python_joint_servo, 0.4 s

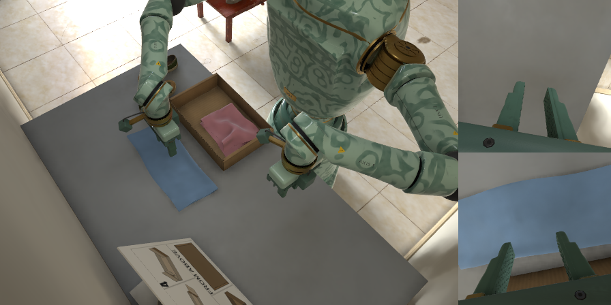R joints 110 7 -104 65 -108 96 -153, 600 -29 82, -1 2 -100, -1 -100 -2, 52. L joints 117 63 -92 117 141 -119 5, 460 292 174, -1 0 -100, -100 0 1, 25. Torso joints 211. Base. Camera 801 499 926, -33 -41 -85, -80 60 2
right.servo_j([1.916, 0.130, -1.808, 1.140, -1.877, 1.676, -2.663])
right.gripper.move(0.052)
left.servo_j([2.048, 1.101, -1.599, 2.038, 2.454, -2.078, 0.082])
left.gripper.move(0.025)
torso.move(0.211)
base.move(0.000, 0.000, 0.000)

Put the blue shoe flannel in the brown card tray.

right.servo_j([1.884, 0.118, -1.821, 1.116, -1.888, 1.652, -2.652])
left.servo_j([2.048, 1.101, -1.599, 2.035, 2.455, -2.080, 0.081])
